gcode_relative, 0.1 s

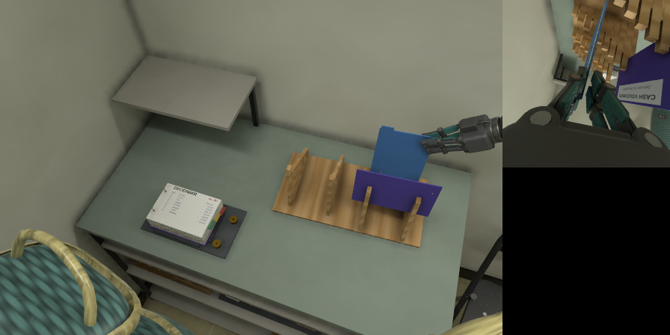R 902 -382 300, -6 82 -57, -100 -6 0, 12. Base. Camera 91 -293 1213, 51 31 -80, 39 -92 -11

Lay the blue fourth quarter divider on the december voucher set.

G91 G1 X-0.1 Y3.0 Z1.1 A-5.0 B-0.4 C0.0 S12.0
